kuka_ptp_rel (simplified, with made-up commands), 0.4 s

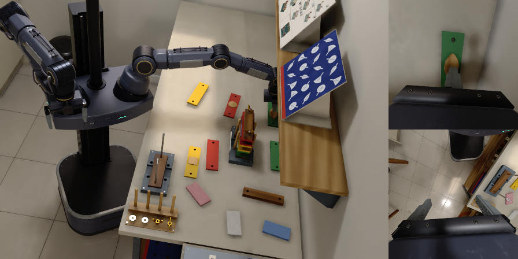R joints -9 6 6 96 -20 84 18, 391 -212 382, 0 0 -100, 0 100 0, 110. L joints 68 63 -12 27 4 57 -104, 286 847 44, 8 23 -97, 52 82 23, 0. Torso joints 568. Base. Camera 1502 -373 1535, -59 37 -72, 41 90 13

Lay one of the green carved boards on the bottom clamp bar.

L: PTP_REL {A1 0.41, A2 1.79, A3 0.30, A4 -0.88, A5 0.07, A6 1.12, A7 -0.09}
